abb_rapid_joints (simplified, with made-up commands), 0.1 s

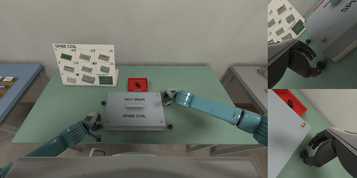R joints 39 44 -73 96 15 -55 69, 466 -220 47, 1 0 -100, 100 0 1, 36, tips 15 21 124, 24 72 125, 6 72 126. L joints -7 43 -40 124 -6 -64 58, 307 212 48, 0 0 -100, -100 1 0, 36, tips 15 -21 125, 24 -72 125, 6 -72 125. Torso joints 460. Base. Head 0 53. Camera 101 0 668, 60 0 -80, 0 -100 0
T_ROB_R: MoveAbsJ [39.3,43.8,-72.5,96.3,14.6,-54.6,68.7], v10, fine, tool0;
T_ROB_R: g_MoveTo 36.1;
T_ROB_R: Set_thumb [14.9,21.2,124.3];
T_ROB_R: Set_index [23.9,72.3,125.4];
T_ROB_R: Set_middle [6.4,72.3,125.6];
T_ROB_L: MoveAbsJ [-7.5,42.8,-39.5,123.8,-6.4,-64.3,57.7], v10, fine, tool0;
T_ROB_L: g_MoveTo 35.7;
T_ROB_L: Set_thumb [15.1,-21.2,124.6];
T_ROB_L: Set_index [23.6,-72.2,125.1];
T_ROB_L: Set_middle [6.4,-71.7,125.1];
Set_torso [459.6];
Set_base [0.0,0.0,0.0];
Set_head [0.0,53.4];

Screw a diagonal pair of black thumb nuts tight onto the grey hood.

T_ROB_R: MoveAbsJ [37.8,42.1,-72.7,92.4,12.8,-51.9,69.1], v200, fine, tool0;
T_ROB_R: Set_thumb [14.8,21.3,124.3];
T_ROB_R: Set_index [23.9,72.3,125.3];
T_ROB_R: Set_middle [6.3,72.4,125.6];
T_ROB_L: MoveAbsJ [-8.0,41.2,-40.2,119.7,-8.4,-61.1,58.2], v200, fine, tool0;
T_ROB_L: g_MoveTo 36.0;
T_ROB_L: Set_thumb [15.4,-21.1,124.5];
T_ROB_L: Set_middle [6.5,-71.8,125.1];
Set_base [0.0,-0.1,0.0];
